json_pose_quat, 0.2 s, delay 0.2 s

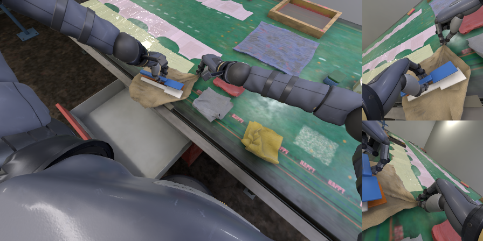R 592 132 874, 15 40 -90, 74 56 37, 0, tips 13 39 125, 25 48 125, 2 46 125, -10 43 56, -22 42 51. L 487 266 895, 0 -5 -100, -100 6 0, 14, tips 15 -32 124, 23 -60 125, 6 -61 125, -10 -43 56, -22 -41 51. Base. Head 22 62. Camera 110 25 1347, 43 18 -88, 38 -93 0
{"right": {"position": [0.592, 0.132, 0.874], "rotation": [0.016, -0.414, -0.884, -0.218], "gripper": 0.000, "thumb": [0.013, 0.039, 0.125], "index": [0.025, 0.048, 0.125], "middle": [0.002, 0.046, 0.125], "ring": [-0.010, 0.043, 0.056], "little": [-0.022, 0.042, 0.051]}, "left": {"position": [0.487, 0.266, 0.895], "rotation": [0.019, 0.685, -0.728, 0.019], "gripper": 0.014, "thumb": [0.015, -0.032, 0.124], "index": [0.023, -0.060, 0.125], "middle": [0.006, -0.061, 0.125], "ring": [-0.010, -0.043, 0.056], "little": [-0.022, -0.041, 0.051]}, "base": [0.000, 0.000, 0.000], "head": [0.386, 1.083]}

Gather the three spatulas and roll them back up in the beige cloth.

{"right": {"thumb": [0.017, 0.060, 0.117], "index": [0.021, 0.039, 0.121], "middle": [0.005, 0.039, 0.120], "little": [-0.021, 0.042, 0.051]}, "left": {"position": [0.480, 0.265, 0.888], "rotation": [0.019, 0.696, -0.718, 0.020], "gripper": 0.000, "thumb": [0.015, -0.041, 0.121], "index": [0.022, -0.056, 0.124], "middle": [0.007, -0.057, 0.124]}}
